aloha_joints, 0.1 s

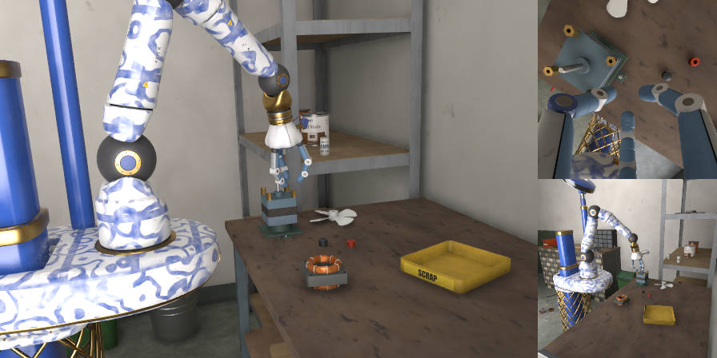R joints -5 11 18 121 2 37 105, 436 169 164, 15 15 -98, 12 -98 -13, 31, tips 0 -23 147, 21 11 146, -20 12 146. Torso joints 513. Base. Camera 117 -959 420, 22 95 -21, 97 -24 -5
[-0.081, 0.191, 0.318, 2.117, 0.030, 0.643, 1.831, 0.22, 0.000, -0.023, 0.147, 0.021, 0.011, 0.146, -0.020, 0.012, 0.146, 0.513, 0.000, 0.000, 0.000]

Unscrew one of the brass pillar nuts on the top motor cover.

[-0.137, 0.083, 0.349, 2.204, 0.080, 0.606, 1.967, 0.22, 0.000, -0.024, 0.146, 0.021, 0.011, 0.146, -0.020, 0.012, 0.146, 0.513, 0.000, 0.000, 0.000]
